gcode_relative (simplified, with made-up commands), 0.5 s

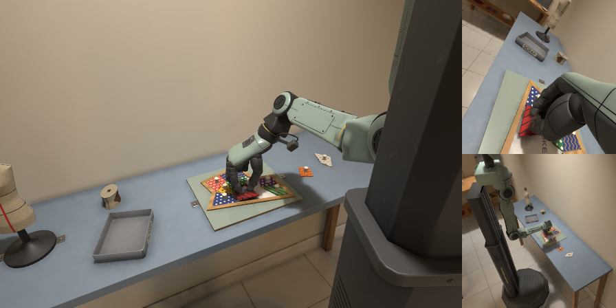R 333 241 43, 0 0 -100, -6 100 0, 5, tips 20 43 149, 31 67 150, 8 67 150, -13 48 77. Base. Camera -335 251 552, 86 3 -51, 1 -100 -5

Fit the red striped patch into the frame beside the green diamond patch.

G91 G1 X-1.0 Y0.5 Z-9.1 A-0.1 B0.0 C-3.5 S2.8
M100 (thumb) -0.5 -1.2 0.4
